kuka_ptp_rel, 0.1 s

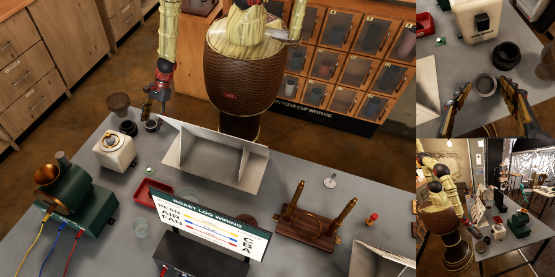R joints 53 3 96 71 131 23 16, 376 -314 38, 49 -15 -86, -30 -95 0, 74. Torso joints 417. Camera 1122 297 1062, -57 -25 -78, -38 92 -2

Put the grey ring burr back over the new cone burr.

PTP_REL {A1 -0.06, A2 0.14, A3 -0.24, A4 0.07, A5 -0.18, A6 -0.10, A7 0.21}
GRIP(49.9)
